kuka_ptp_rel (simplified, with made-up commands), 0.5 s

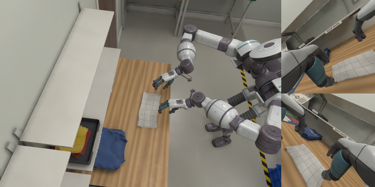R joints 117 51 -80 121 31 -72 72, 801 -124 934, 38 2 -92, 92 7 38, 62, tips 21 17 153, 30 99 154, 6 99 154. L joints 149 43 -119 117 35 -55 92, 822 84 934, 38 -6 -92, -91 15 -38, 62, tips 21 -17 153, 30 -99 154, 5 -99 155. Torso joints 292. Base. Camera 1257 766 2194, -19 -55 -81, -97 23 7

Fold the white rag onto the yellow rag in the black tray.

R: PTP_REL {A1 0.35, A2 0.44, A3 0.65, A4 -6.19, A5 8.77, A6 11.76, A7 -10.91}
R: GRIP(63.6)
R: SET_index({index_x 0.0, index_y 0.9, index_z 0.0})
L: PTP_REL {A1 -0.10, A2 -2.52, A3 1.26, A4 -0.86, A5 4.61, A6 -5.22, A7 2.71}
L: GRIP(63.2)
